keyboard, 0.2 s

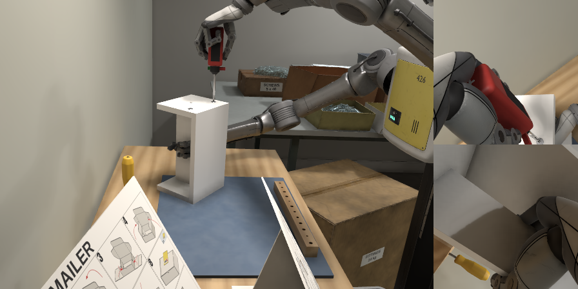R -97 451 1138, -69 3 -72, 72 1 -69, 20, tips 15 24 131, 23 66 131, 7 55 131, -11 64 131. L 5 159 1174, -1 100 9, 100 1 -6, 35, tips 14 -25 133, 25 -77 135, 6 -76 135, -11 -46 60. Base. Camera 590, 2 35 94, 100 -6 0

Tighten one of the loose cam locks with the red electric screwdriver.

R> x15 L> x14
